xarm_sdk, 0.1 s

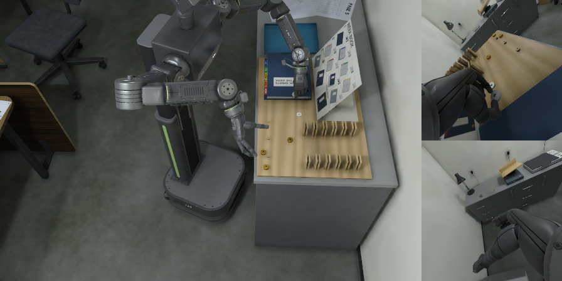R 496 -344 516, 83 20 -53, -4 -91 -41, 81, tips 13 -10 103, 18 89 104, 3 90 105, -11 90 102, -24 88 86. L 445 259 72, 1 0 -100, -37 93 0, 9, tips 14 -23 91, 15 -53 92, 5 -37 56, -8 -35 50, -18 -34 46. Base. Camera 765 -1049 1624, -31 48 -82, 89 44 -8
right.set_servo_cartesian([495.7, -343.5, 516.4, -142.1, -47.9, -32.8])
right.set_gripper_position(850)
right.move_thumb(12.5, -10.4, 103.3)
right.move_index(17.8, 89.0, 104.3)
right.move_middle(3.3, 89.6, 105.3)
right.move_ring(-10.6, 89.9, 102.2)
right.move_little(-23.6, 87.9, 85.7)
left.set_servo_cartesian([445.0, 259.0, 72.0, 179.9, 0.4, -158.2])
left.set_gripper_position(93)
left.move_thumb(14.0, -23.4, 90.6)
left.move_index(14.7, -52.9, 92.3)
left.move_middle(5.1, -36.7, 56.4)
left.move_ring(-8.1, -35.2, 49.9)
left.move_little(-18.3, -34.2, 45.7)
base.move(0.0, 0.0, 0.0)

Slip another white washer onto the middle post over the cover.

right.set_servo_cartesian([495.8, -343.6, 516.3, -142.2, -48.0, -32.8])
left.set_servo_cartesian([447.0, 323.2, 81.3, 179.9, 0.3, -158.7])
left.set_gripper_position(0)
left.move_thumb(14.0, -25.4, 89.6)
left.move_index(15.6, -47.4, 90.3)
left.move_middle(5.1, -37.5, 55.6)
left.move_ring(-8.1, -35.2, 49.4)
left.move_little(-18.2, -34.2, 44.8)
